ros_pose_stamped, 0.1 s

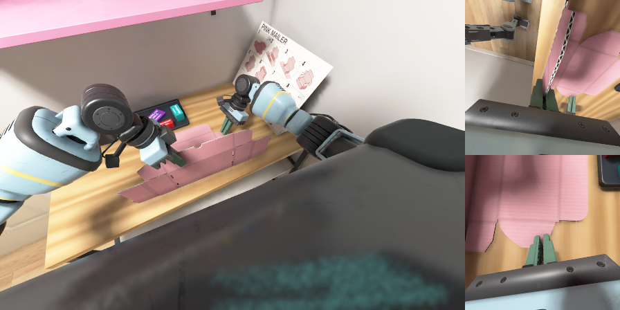R 593 -173 818, -7 50 -86, 95 29 9, 6. L 416 19 964, -9 -35 -93, 99 4 -11, 3. Base. Camera 145 -26 1356, 50 -21 -84, -38 -92 0
right_pose: {position: {x: 0.5928, y: -0.1728, z: 0.8182}, orientation: {x: -0.566, y: -0.782, z: -0.188, w: 0.182}}
right_gripper: {position: 0.0058}
left_pose: {position: {x: 0.4156, y: 0.0192, z: 0.9638}, orientation: {x: 0.675, y: 0.715, z: -0.161, w: 0.086}}
left_gripper: {position: 0.0028}
base: {forward: 0.0000, left: 0.0000, turn_left: 0.000}

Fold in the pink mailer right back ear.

right_pose: {position: {x: 0.5924, y: -0.1724, z: 0.8072}, orientation: {x: -0.568, y: -0.781, z: -0.185, w: 0.182}}
right_gripper: {position: 0.0078}
left_pose: {position: {x: 0.4625, y: 0.0193, z: 0.9527}, orientation: {x: 0.665, y: 0.722, z: -0.175, w: 0.075}}
left_gripper: {position: 0.0033}
base: {forward: 0.0000, left: -0.0001, turn_left: 0.000}
